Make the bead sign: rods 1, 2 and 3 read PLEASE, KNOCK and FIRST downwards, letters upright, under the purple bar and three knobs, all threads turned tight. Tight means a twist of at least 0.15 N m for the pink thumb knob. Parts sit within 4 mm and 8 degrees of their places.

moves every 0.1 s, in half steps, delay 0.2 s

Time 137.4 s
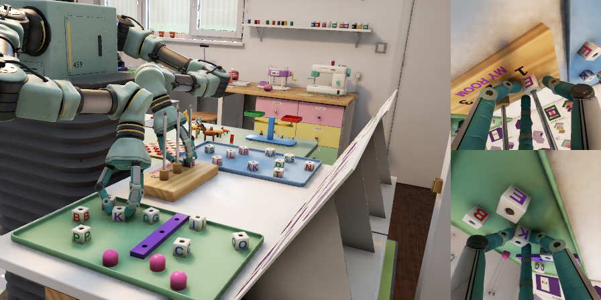C516 R452591445504586450600500508021t500469648i511507648m490507648e401528429 L477585516546586479542499591033t500540647i515491647m486492647e492540586

R504436517500498500500 L483494504
R508410531500494500500 L468488514
R513398552500482500500 L446476527
R519396567500468500500e526436502 L436470539500502500500e503440450
R521402578500458500500e525444506 L461478563502512502500e508466499
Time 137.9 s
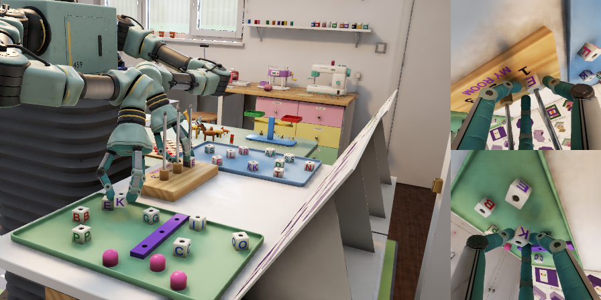C516 R453581447505587450599500510021t500470648i511507648m490507648e403522428 L474583516546586479542500591033t500540647i515491647m486492647e493538585

R523406580500454500500e525450510 L497492580503526505500e514514571
R523410580500452500500e523452509 L536506586505540507500e509560637
R523412580500452502500e523454511 L563516580507550509500e494580667
R521416578500452502500 L582518562507556507500
R521416576500454500500 L593516544505558505500
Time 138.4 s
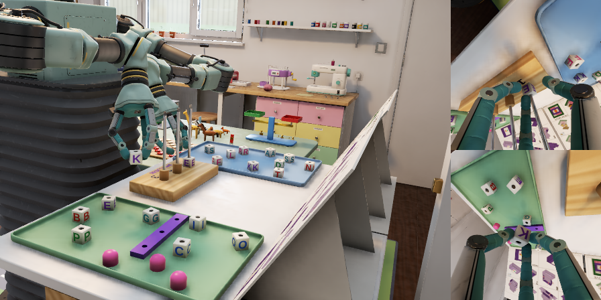C516 R457564460517587453594500534021t500470648i511507648m490507648e412508431 L469580527542587475552499585033t500540647i515491647m486492647e495536593

R521418576500454500500 L600512522504560503500
R523416580500452500500 L604508505504562503500
R524420586500452500500e525468522 L609504489502564500500
R527426593500450500500e531480527 L608500479500566500500
R530438599500450500500e538492532 L609498475498566500500
